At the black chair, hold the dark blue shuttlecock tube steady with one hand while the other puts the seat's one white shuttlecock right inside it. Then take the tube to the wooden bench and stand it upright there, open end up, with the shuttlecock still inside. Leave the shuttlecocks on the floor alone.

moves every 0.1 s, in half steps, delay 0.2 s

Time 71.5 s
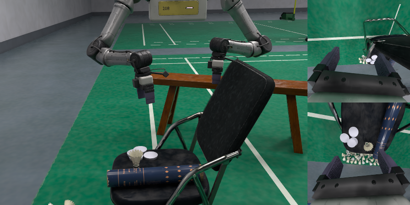C519 R489607569510599496537493407094e430563631 L576602624494600496483495402094e644566673

hold
B500498500
B500491500
B500482500
B500472500
B500464500
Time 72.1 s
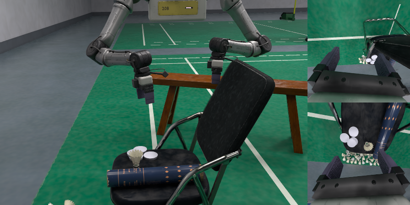C519 R488607569510599496537493407094e428563631 L575602624494600496483495402094e643566673

B500456499
B500449499
B500443500
B500439500
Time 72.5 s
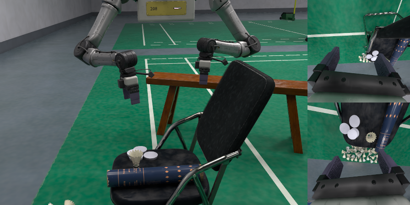C519 R470607568510599496537493407094e413563631 L557602623494600496483495402094e628566672

B500435499
B500432499
B500431500
B500430500
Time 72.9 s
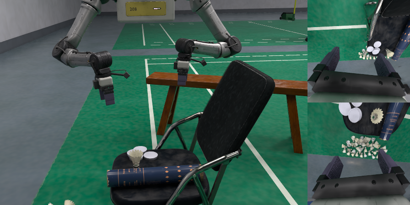C519 R442607567509599496537493407094e387563630 L530602622494600496483495402094e602566671

B500431499
B501433499
B501437500
B500442500
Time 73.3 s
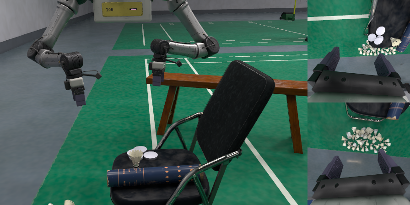C519 R412607566509599496537493407094e357563628 L499602620494600496483495402094e572566670

B500447499
B500453499
B500461500
B500469500
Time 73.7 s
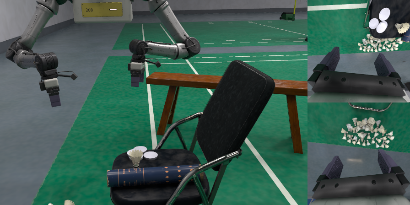C519 R387607565509599496537493407094e331563627 L474602619494600496482495402094e546566668

B500477500
B500486500
hold
hold
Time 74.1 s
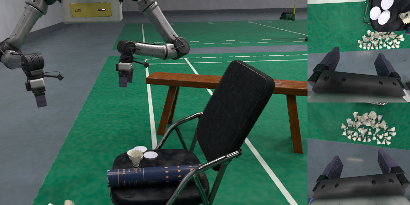C519 R374607564509599496537493407094e316563627 L461602618494600496482495402094e531566667

B500500500
R502502499 L502502499
R496510500e500510500 L496510500e500510500
R496520500e498520501 L496520500e500522500
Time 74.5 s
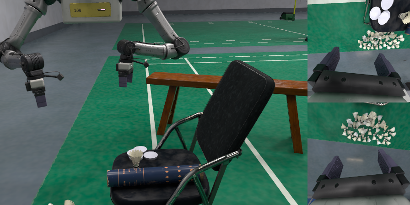C519 R375607564510599496537493407094e315563627 L462602618494600496482495402094e530566667

R501528502e498530501 L501528502e500532500
R503536501e500538500 L503536501e500538500
R500546500e501544502 L500546500e500542500
R499552498e501544502 L500554500e499544503
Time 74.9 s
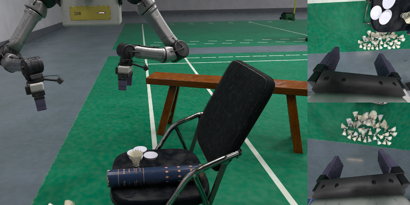C519 R374612564510599496537493407094e315567627 L461607618494600496482495402094e530570667

R500550500e501544502 L500550500e499542503
R501544502e501542502 L500542500e500542500
R500540500e500542500 L500540500e499542498
R499540498e500542500 L500540500e500542500
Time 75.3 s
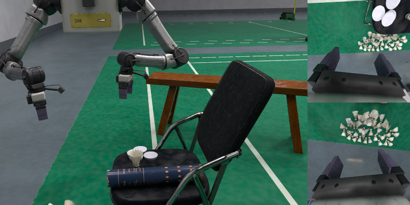C519 R374623564510599496537493407094e315576627 L461618618494600496482495402094e530579668

R499542498e500542500 L500542500e500542500
R500544500e500542500 L500544500e500542500
R501544502e500542500 L500544500e500542500
R501540502e500540500 L500540500e500542500
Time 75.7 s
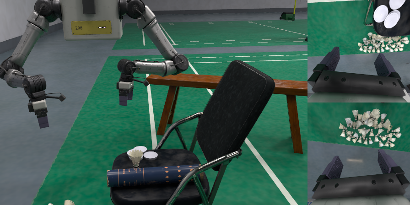C519 R374632564510599496537493407094e315585627 L461627618494600496482495402094e530588668

R500538500e500540500 L500538500e500542500
R499540498e500542500 L500540500e500542500
R500542500e500542500 L500542500e500542500
R500544500e500542500 L500544500e500542500
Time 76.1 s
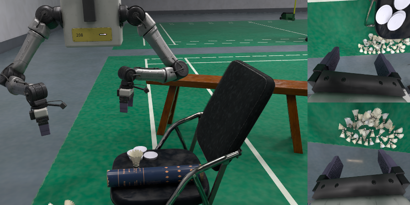C519 R374641564510599496537493407094e315594627 L461636618494600496482495402094e530597668

R500542500e500542500 L500542500e500542500
R500540500e500542500 L500540500e500542500
R500542500e500542500 L500542500e500542500
R500542500e500542500 L500542500e500542500
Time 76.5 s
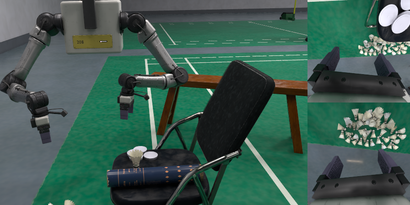C519 R374650564510599496537493407094e315604627 L461645618494600496482495402094e530607668

R500540500e500542500 L500540500e500542500
R500542500e500542500 L500540500e500542500
R500542500e500542500 L500542500e500542500
R500538500e497540499 L500538500e501542497
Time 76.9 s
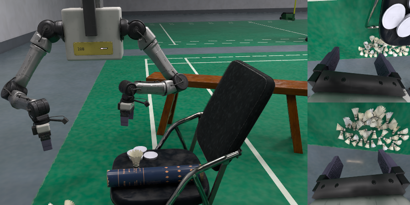C519 R374659564510599496537493407094e315613627 L461654618494600496482495402094e530616668

R500528500e496538498 L500530500e501542495
R500518500e497528499 L500518500e501528497
R500510500 L500510500e500512500
R500504500 L500504500
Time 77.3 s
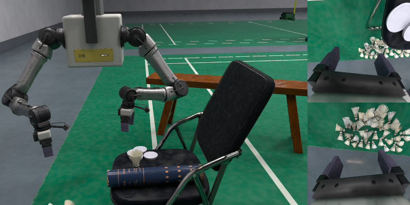C519 R374667564509599496537493407094e315622627 L461662618494600496482495402094e530625667

hold
hold
R506500499499502498500 L501500495500504500500
R514500496500502496500 L503498486499512498500
R520500495499504494500 L510494473498520497500
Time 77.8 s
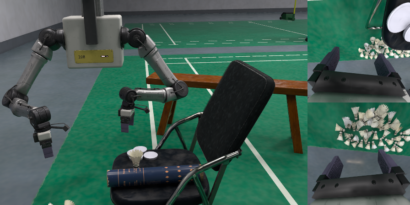C519 R374667564509599496537493407094e315623627 L461662618494600496482495402094e530626667

R526498494498506492500 L515492463497530495500
R535498493498506489500 L518490452497540495500
R542498492497508488500 L520488444496548493500
R552496490498510485500 L522486436496552493500
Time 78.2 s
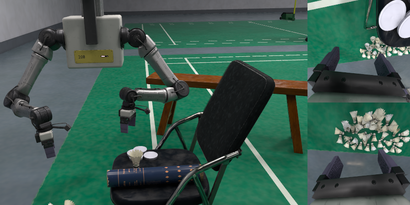C519 R378667563514599495533491406094e317625627 L463661613496600495468494405094e531625662

R561494489499512482496 L524486435496554493500
R565492487498512480500 L524484435495554491500
R566490489498514480495 L524484435497556490500
R567490491498514480500e537512499 L522486436499556491500
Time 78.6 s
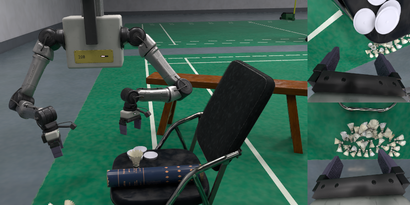C519 R389666561524597493525486404094e324628626 L467658600499600494435494424094e534619651

R567488491498514478500 L522486436499554491500
R566486489498514478500 L521484434497554490500
R565484492501514478500 L524486435497554490500
R565482492501514478497 L524486435498554489500
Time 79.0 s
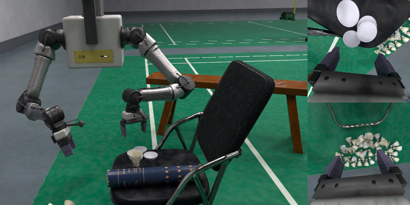C519 R403664559538592488513482402089e333631626 L473655586503600492409499458094e536613640

R565482492501514478496 L524486435500554488500
R563480493501514478500 L522484436501554490500
R563478493501514478500 L522484436501556490500e501464458
R561476494503514477500 L522484436502556487500
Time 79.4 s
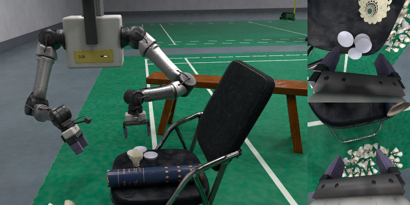C519 R417660557551585484499482402085e343633627 L478652572507599489400507498094e537606630

R561474494503514477500e540504502 L524484435502554487500
R560474495506512478500 L522486436502554487500
R559474493506512478497 L522486436502554487500
R557476494504512479500 L522484436503554486500
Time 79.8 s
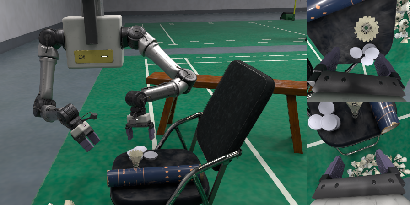C519 R431655556562576480486485402085e352635628 L483649558510599487409514538094e536599622

R555478495504512479496 L524484435505554488500
R553486494505512481500 L522486436505554488500
R551492493505510485500 L520488437503554486500
R549498492503508486500 L521494441505552485500
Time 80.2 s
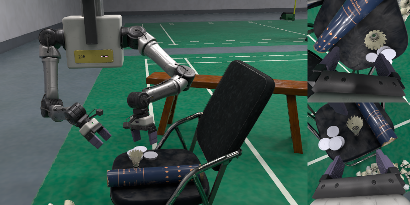C519 R443650555571566477475493403082e362636629 L488645543514598485433520572094e533593614

R543502491503506489500 L519504449505550485500
R535512493502504492500 L518522459505544488500
R528516493 L515536470504536491500
R523518496501502497500 L512546481502526492500
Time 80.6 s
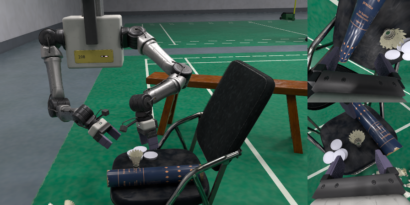C519 R454649553576559474469499405081e371635630 L493644531517597483468522592094e528589607

R519514496 L507546489501518495500
R512514497 L506536494
R510510497 L503522498500504500500
L502510499
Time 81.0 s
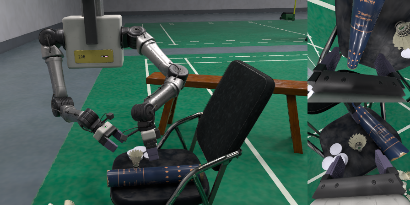C519 R460652551578557474468500405081e376634629 L496653526519596482490521597094e524591605

R502502499 L502504499
Re492500495
hold
hold
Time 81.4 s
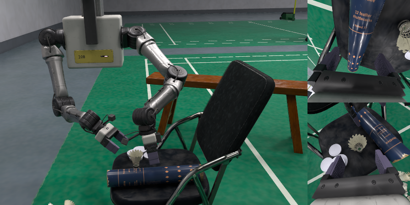C519 R461654551578557473468500405081e377634629 L496656525519596481491520598094e523592605

R506508499500500500497 L502508499
R516520495500500500491 L507520496
R528536493 L511536491
R534550491500500500487 L515548486
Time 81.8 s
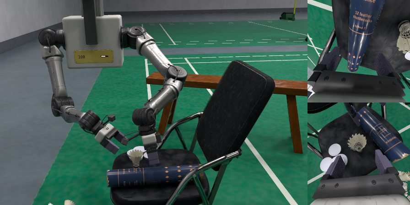C519 R461655551577557473468500405081e376633628 L496657525519596481491521597094e523592605

R541554490e532480479 L515554486499500498500
R541550490500500500493e524474467 L513554487499500498492
R537540487e524472467 L508548490
R530532487498500501494e527472470 L508540493500500500484
